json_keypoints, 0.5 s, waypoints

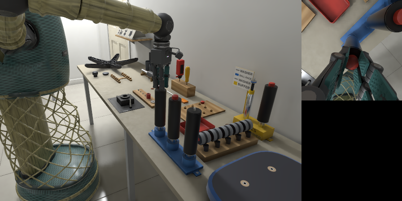R 746 -322 265, 0 0 -100, -49 -87 0, 20. Base. Camera 755 -1142 561, -6 91 -42, 100 6 0
{"arm": {"points": [746.5, -321.9, 385.0, 755.8, -304.3, 265.0, 736.3, -339.0, 265.0]}, "base": [0.0, 0.0, 0.000]}

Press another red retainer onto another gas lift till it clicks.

{"arm": {"points": [746.5, -323.0, 375.9, 751.2, -313.7, 255.9, 741.2, -331.4, 255.9]}}
